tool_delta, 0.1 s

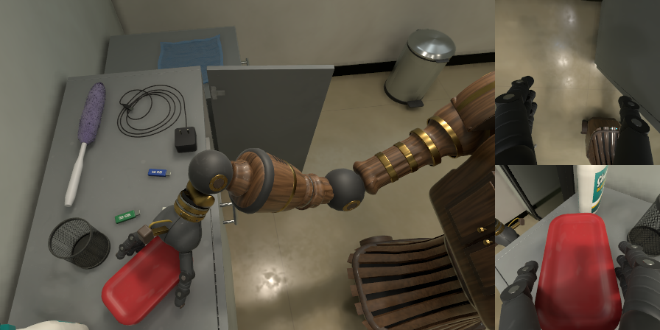R -178 605 118, -49 65 -58, -76 0 65, 126, tips 0 -73 145, 23 70 147, 0 70 147, -23 68 147. L -71 845 -198, 0 100 0, -9 0 100, 126, tips 0 76 145, 23 -74 147, 0 -74 147, -23 -74 147. Camera 1006, 0 86 51, 100 0 0

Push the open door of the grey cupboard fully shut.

R500500500500500500501t500499500i500502500m500501500r500503499 L500500500
